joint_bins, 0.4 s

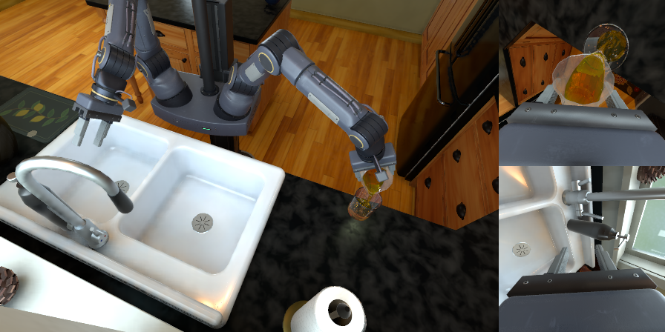R joints -64 33 -43 89 -41 45 150, 577 -83 246, 70 -25 -67, 67 -12 74, 53. L joints 17 35 -51 60 -9 63 143, 365 709 132, -18 43 -89, 20 -87 -46, 79. Torso joints 518. Camera 908 455 779, -57 -15 -81, -28 96 2

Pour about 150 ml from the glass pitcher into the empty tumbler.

128 128 128 128 128 128 128 123 128 133 126 122 125 135 128 161 128
